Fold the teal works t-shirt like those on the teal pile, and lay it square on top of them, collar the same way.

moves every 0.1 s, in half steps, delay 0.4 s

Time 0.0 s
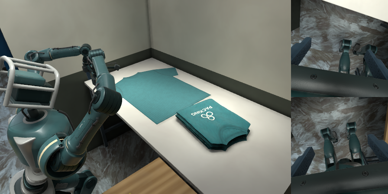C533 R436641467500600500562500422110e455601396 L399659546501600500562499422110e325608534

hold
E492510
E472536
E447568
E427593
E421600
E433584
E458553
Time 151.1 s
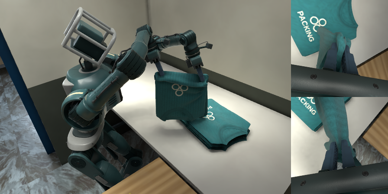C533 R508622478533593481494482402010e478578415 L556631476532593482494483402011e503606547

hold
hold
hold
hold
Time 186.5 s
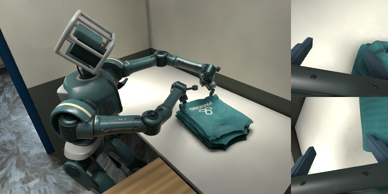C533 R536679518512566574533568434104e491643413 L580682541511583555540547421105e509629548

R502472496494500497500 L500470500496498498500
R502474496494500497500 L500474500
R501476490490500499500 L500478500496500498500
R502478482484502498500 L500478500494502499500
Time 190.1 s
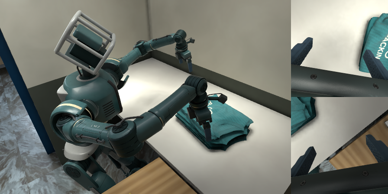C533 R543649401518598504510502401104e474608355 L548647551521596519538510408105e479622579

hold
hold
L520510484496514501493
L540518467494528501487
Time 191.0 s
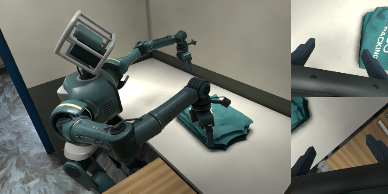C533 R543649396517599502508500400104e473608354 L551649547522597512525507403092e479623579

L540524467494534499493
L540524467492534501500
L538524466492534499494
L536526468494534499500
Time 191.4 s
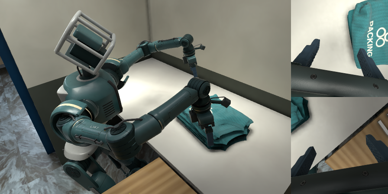C533 R543649396517599502508500400104e473608354 L560654540524597503502503400078e485622576

L534526472494532499493
L534524472494532499500
L532524472494534499494
L532526472494534501500
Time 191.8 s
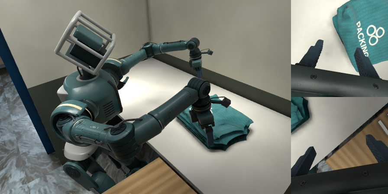C533 R543649396517599502508500400104e473608354 L568659533524597492477498403065e491623571

L529526473494534501493
L529526475494534499500
L527526477494532497500
L527526477495528495497
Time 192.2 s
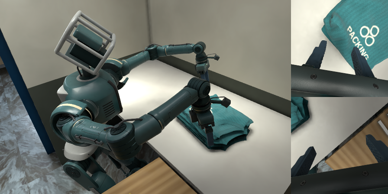C533 R543649396517599502508500400104e473608354 L576664526520596482453494412052e497625566

L527526477497524492495
L527528477497522490500
L525528479497522488500
L523528481497522488500
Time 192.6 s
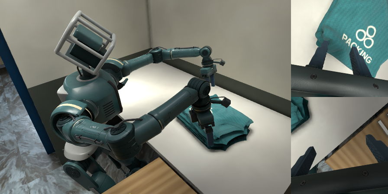C533 R543649396517599502508500400104e473608354 L583671520514595472431490429042e503628558

L520528482497520488495
L516530486495520489500
L511530489495520489500
L507530493499512494500e503506494
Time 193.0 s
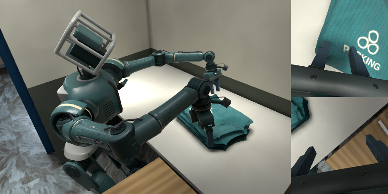C533 R543649396517599502508500400104e473608354 L588676516516593468420493440040e507631553

L505530495500504498500e503508492
L502530496e503512494
L500532498
L500520500
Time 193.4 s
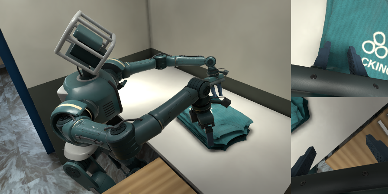C533 R543649396517599502508500400104e473608354 L592683512519591462411499454035e508635550

hold
hold
hold
L500504500
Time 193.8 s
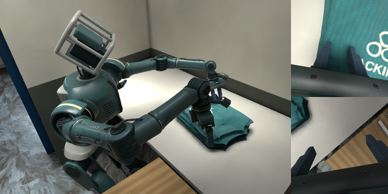C533 R543649396517599502508500400104e473608354 L592690512519591463411500455035e509637549

L500508500
L500510500
L500508500
L500508500
L500510500
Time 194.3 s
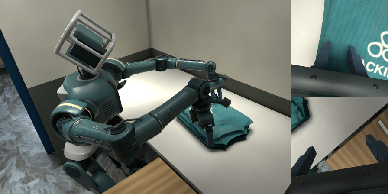C533 R543649396517599502508501400104e473608354 L592691512519591463411500455035e509637549

L500510500
L500508500
L500508500
L500510500
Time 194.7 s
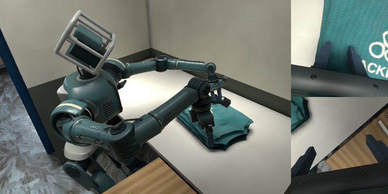C533 R543649396517599502508501400104e473608354 L592692512519591463411500455035e509638549

L500510500
L500510500
L500500500
hold
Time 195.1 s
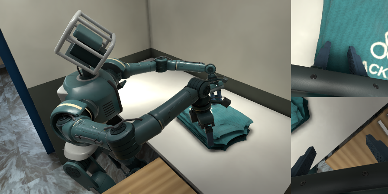C533 R543649396517599502508501400104e473608354 L592694512519591463411500455035e509639549

hold
hold
hold
hold
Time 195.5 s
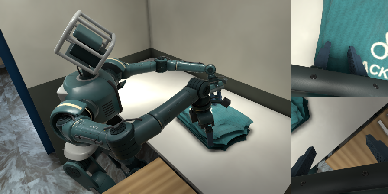C533 R543649396517599502508501400104e473608354 L592695512519591462411500455035e509640548

L498498502
L496494503
L495494507
L495496509
L495500509
L495500509
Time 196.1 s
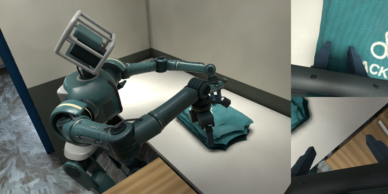C533 R543649396517599502508501400104e473608354 L592694512519591463411500455035e508640549

L495500511
L492500513
L492502513
L494502515
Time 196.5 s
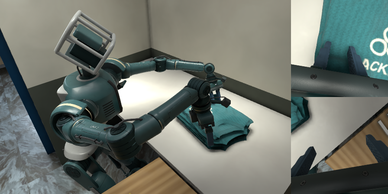C533 R543649396517599502508501400104e473608354 L591694514519591463411500455035e507639551

L494500517
L492500517
L492500517
L492500519
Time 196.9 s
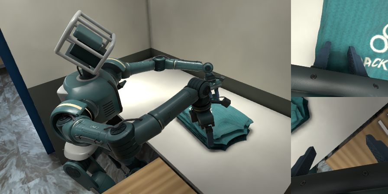C533 R543649396517599502508501400104e473608354 L589694516519591463411500455035e506639553

L491500521
L492500519
L494500513
hold
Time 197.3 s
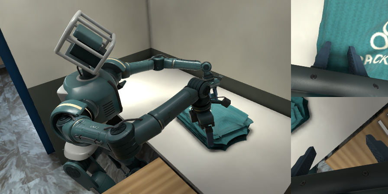C533 R543649396517599502508501400104e473608354 L588694520519591463411500455035e504639556

hold
hold
L500486500
L500472500
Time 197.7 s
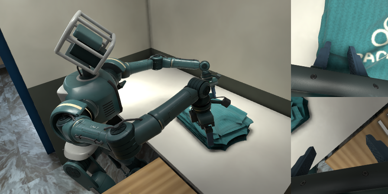C533 R543649396517599502508501400104e473608354 L586694524519591463411500455035e502639559

L500466500
L500468500498500500500
L500470500
L500472500
L500474500
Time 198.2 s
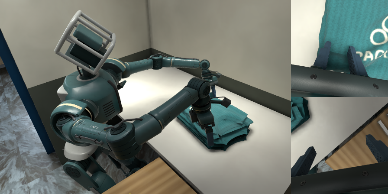C533 R543649396517599502508500400104e473608354 L586691524519591463411500455035e502638559

L500478500500500498497
L502480498497492496500
L503482494495484493500
L503484492493480491500e481494524
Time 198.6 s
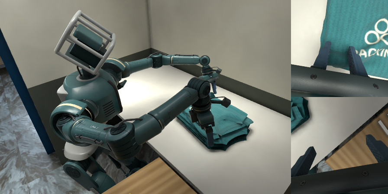C533 R543649396517599502508500400104e473608354 L586684523519590462411500455035e502636559

L505484489493478491496e483494520
L508484485493478491500e488496515
L510486481493478491500e491498511
L513488479493478491500e491496509
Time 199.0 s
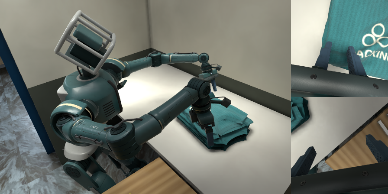C533 R543649396517599502508501400104e473608354 L586680523522589461413501451032e500635562

L513486475493480491496
L516486472491480493500
L518488470491480493500
L518488466493478491500
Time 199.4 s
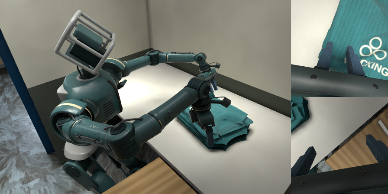C533 R543649396517599502508501400104e473608353 L588676520536585462423504436028e497634565

L519488464493478491495
L521488462493478491500
L523490461493480491500
L523492457493480491500
